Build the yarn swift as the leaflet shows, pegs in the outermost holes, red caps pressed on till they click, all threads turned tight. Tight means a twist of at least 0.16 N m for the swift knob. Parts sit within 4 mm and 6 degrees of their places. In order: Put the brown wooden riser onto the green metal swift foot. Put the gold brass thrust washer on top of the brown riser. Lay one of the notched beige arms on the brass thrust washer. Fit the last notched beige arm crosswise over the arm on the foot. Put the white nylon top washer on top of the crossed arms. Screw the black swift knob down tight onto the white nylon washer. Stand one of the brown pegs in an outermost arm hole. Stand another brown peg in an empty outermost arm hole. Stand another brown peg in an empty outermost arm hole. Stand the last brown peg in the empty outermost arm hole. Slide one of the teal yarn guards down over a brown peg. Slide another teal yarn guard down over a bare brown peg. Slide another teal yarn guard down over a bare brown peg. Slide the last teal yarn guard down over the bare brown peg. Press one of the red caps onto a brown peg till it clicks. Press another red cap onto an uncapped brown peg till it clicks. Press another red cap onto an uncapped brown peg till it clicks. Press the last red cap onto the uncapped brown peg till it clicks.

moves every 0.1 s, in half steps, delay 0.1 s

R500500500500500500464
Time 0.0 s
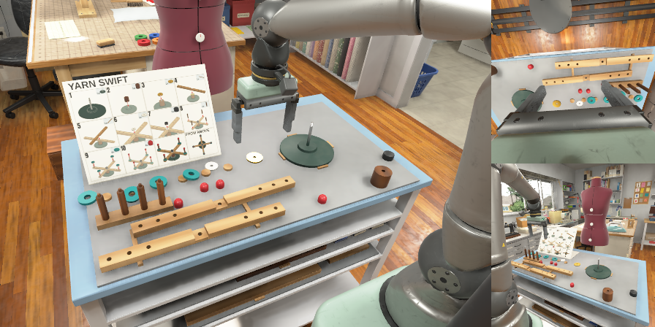C538 R512603405500600500409500458110e581525350

R516508507500502500500
R537522518500506500500
R564536531500510500500
R585548542500512500500
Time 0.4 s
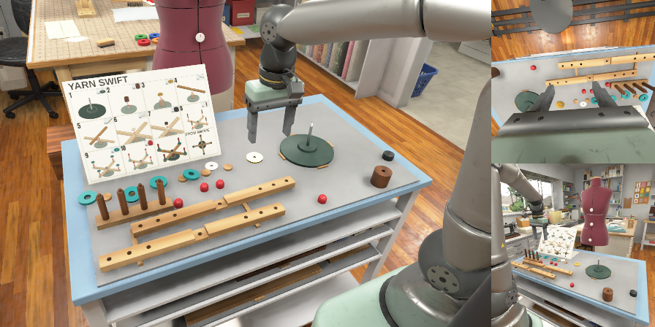C538 R518606408500600500408500461074e582525349

R598554547500514500500
R601556549500516500500
R601556549500516500500
R601556549500514500500
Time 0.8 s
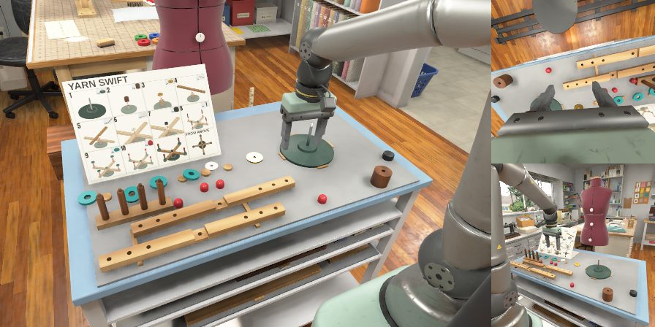C538 R539618419500600500404500472074e586524349

R601556549502514499500
R600556547502516499500
R600556547499516498500
R601556549499514498500
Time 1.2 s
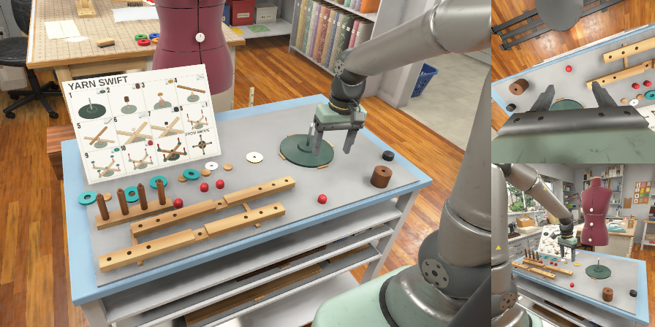C538 R562631429499600500401499483074e586525354

R600556551502514499500
R601556549502516499500
R601556549500516500500
R599556549500514500500
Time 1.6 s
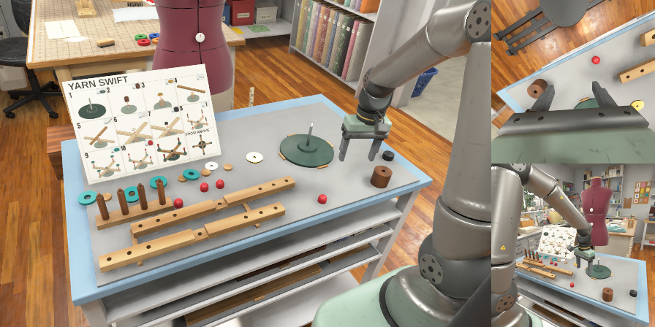C538 R584644440500600500400500495074e586528367

R598556547502514499500
R597554546502514499500
R583546541502512499500
R562536532500510500500
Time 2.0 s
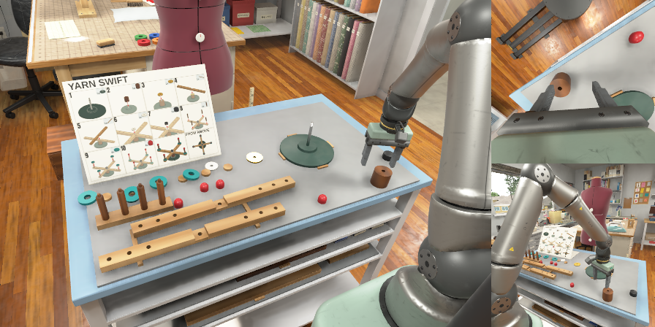C538 R606656450499600500400499506074e590535384

R536520516499506498500
R515508505
R501500502502500499500
hold
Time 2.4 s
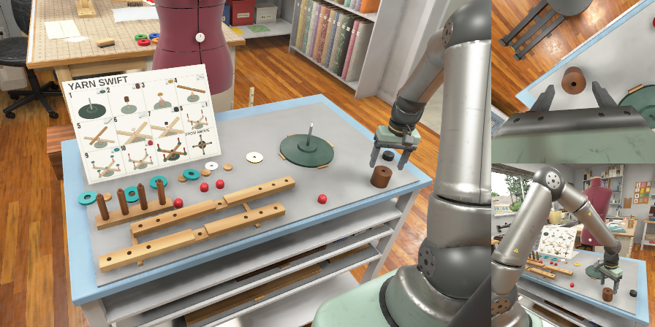C538 R613660454500600500400500509074e593539391

hold
R499514498
R498536501
R498544501
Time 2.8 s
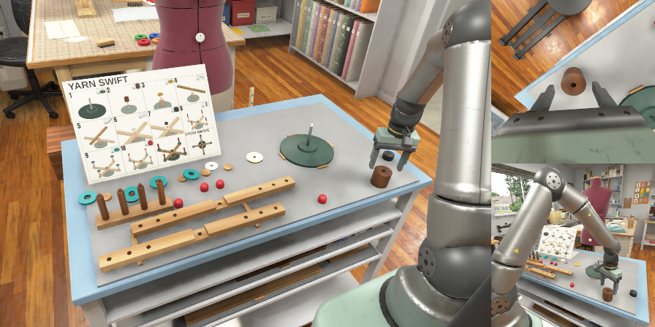C538 R613662454500600500400500509074e593540391

R500538500
R500528500
R500520500500500500460
R499510498500500500460
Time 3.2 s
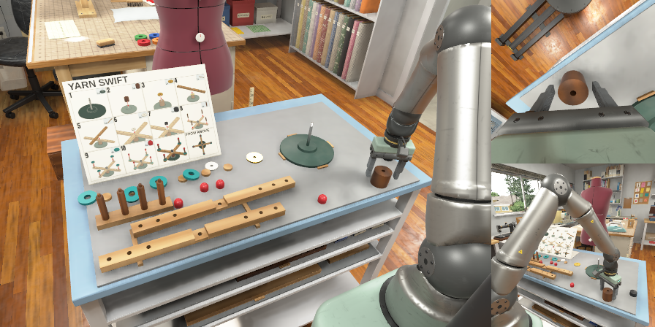C538 R613670454500600500400500509073e594543396

R500504500500500500460
R500502500500500500490
R500502500500502500490
R491490506500500500490
R480470514
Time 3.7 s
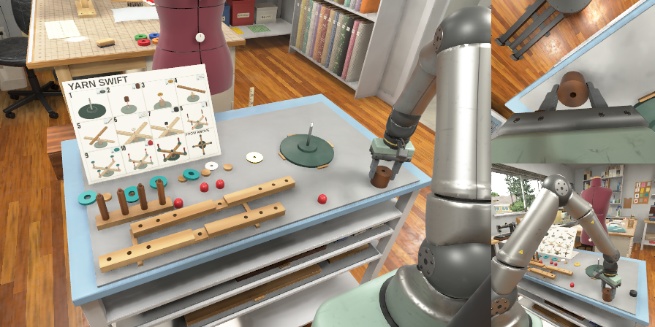C538 R613671454500600500400500510053e594544397

R460452531500494500500
R437444548500490500500
R422444559500490500500
R419442562500490500500
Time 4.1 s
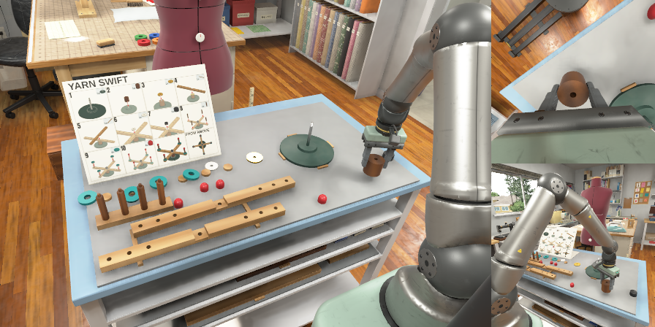C538 R604661460500600500400500505053e590542395

R419442562500490500500
R419442562500490500500
R417444563501490502500
R418446564501488502500
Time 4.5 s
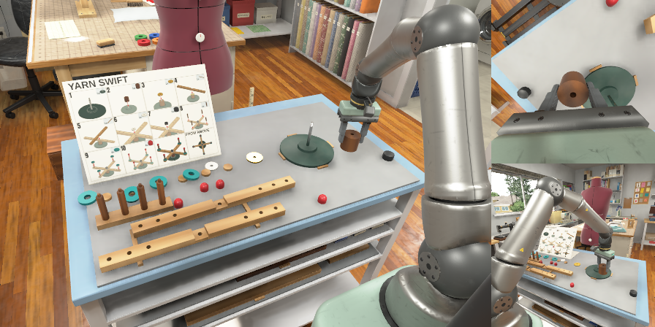C538 R586648474500600500400500498053e583544396

R418452564502488499500
R417460563502488499500
R430480551500488500500
R454508537500490500500
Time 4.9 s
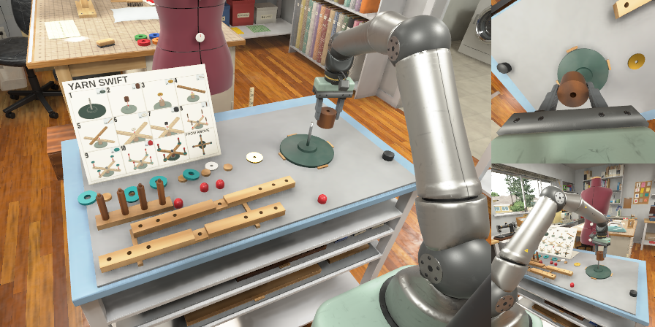C538 R567637488500600500401500488053e576551403

R476516520501494502500
R490508508
hold
hold
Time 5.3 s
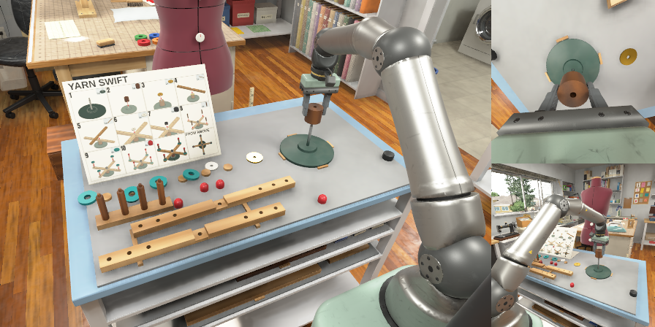C538 R560639494500600500401500484053e573556407

R501510497
R501520497
R500526500
R500528500
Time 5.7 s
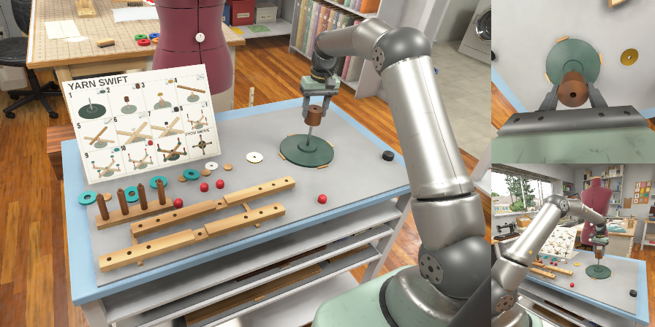C538 R561641493500600500401500484053e573556408

R500536500
R500546500
R500556500
R500560500
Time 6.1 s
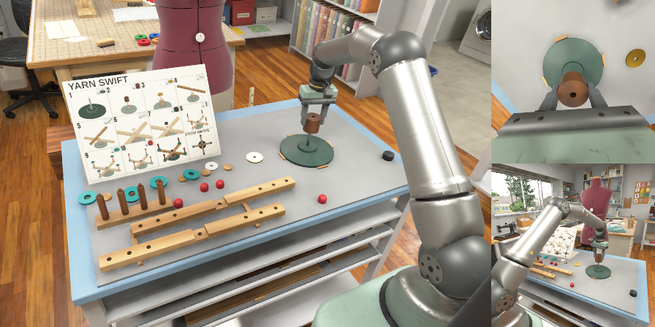C538 R560650494500600500401500484053e573559410

R500558500
R500548500
R500532500
R500518500
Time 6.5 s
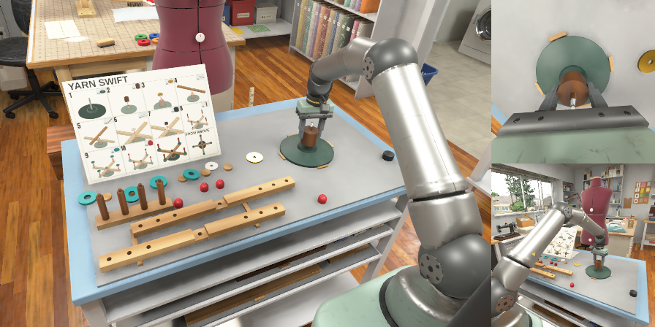C538 R560662494500600500401500484053e572564413

hold
hold
R500500500
hold
R500500500500500500517
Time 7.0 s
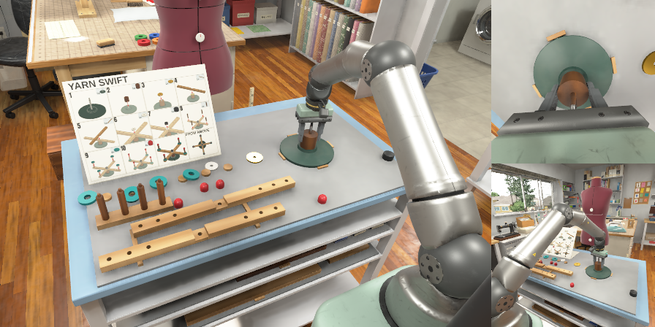C538 R560665494500600500401500484053e572564414

hold
hold
hold
R500496500
R500470500
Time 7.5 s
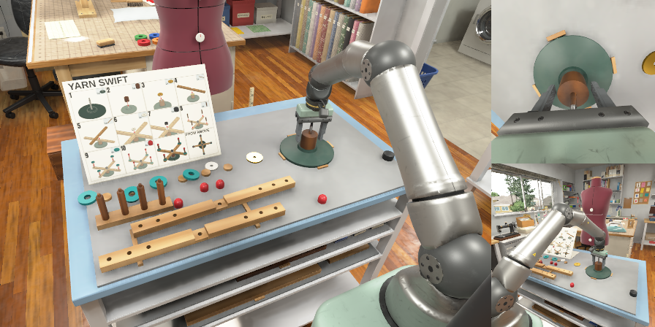C538 R560665494500600500401500484070e572564414

R500444500
R500434500
R495432498
R473422491
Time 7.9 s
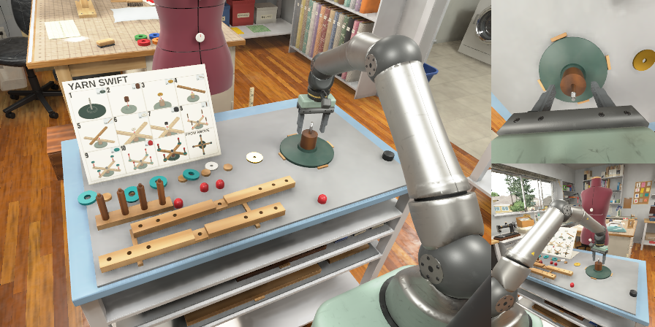C538 R560653494500600500401500484070e573559410

R447422484
R418464478
R403514472
R415536475
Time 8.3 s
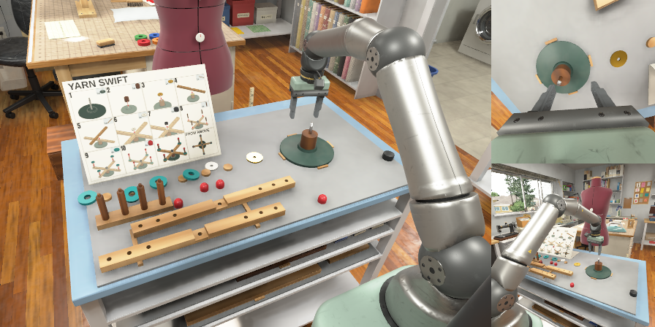C538 R549641490500600500401500484070e569556406

R434538481500500500506
R433550481
R420564476
R415576475
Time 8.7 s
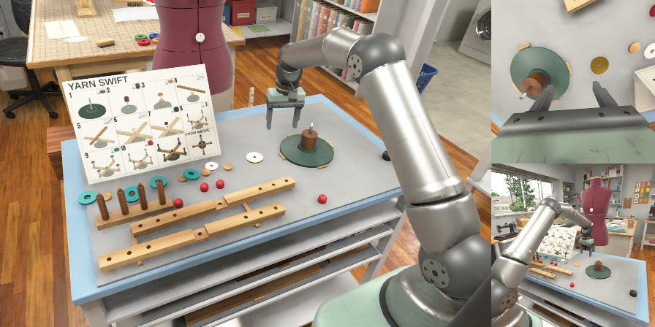C538 R532650485500600500401500484076e560560405

R422582477
R444574483
R468558491
R488532498
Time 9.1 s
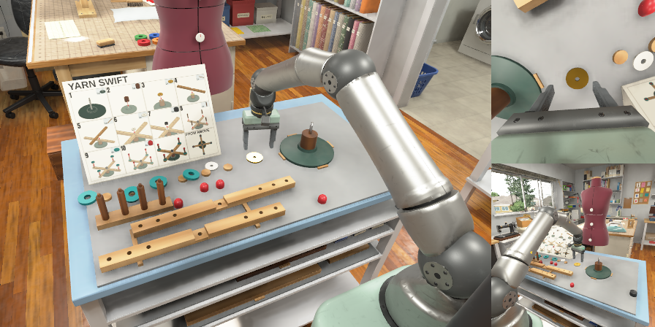C538 R516667480500600500401500484076e551568407

hold
R500498500
hold
R500502500
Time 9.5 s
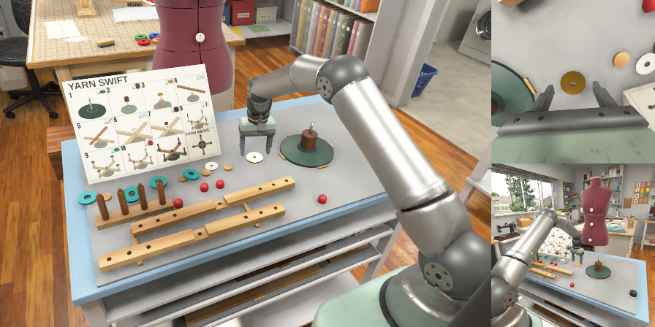C538 R514671480500600500401500484076e549570408

R500514500
R500526500499498498500
R500524500
R500516500500500500460
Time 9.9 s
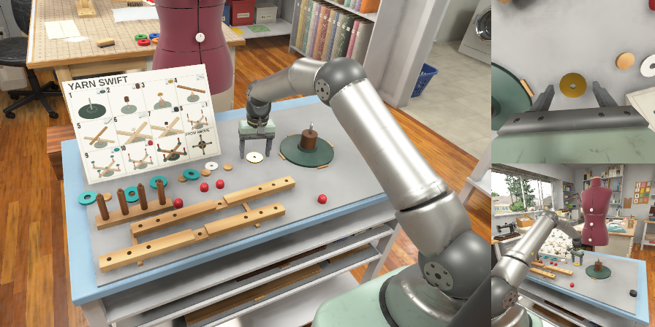C538 R514675480501600500401500483076e549572409

R500508500500500500460
R500502500500500500460
R500502500500500500490
R500498500500500500490
R500478500500500500490
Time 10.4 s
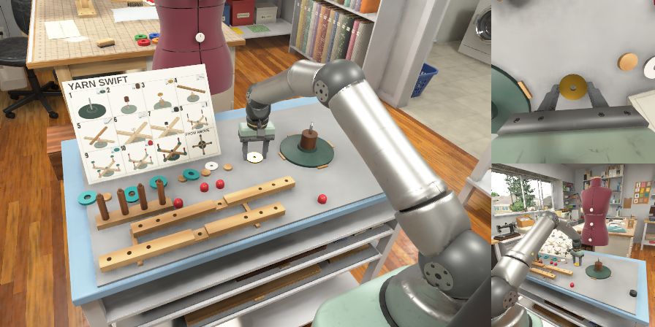C538 R514676480500600500401500483055e548573409

R500452500
R507426502
R515410505
R539400513
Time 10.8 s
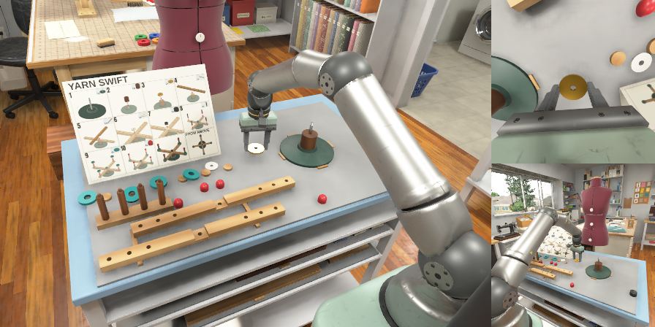C538 R515664480500600500401500483055e550568407

R564402520
R585424525
R592452526
R582476524
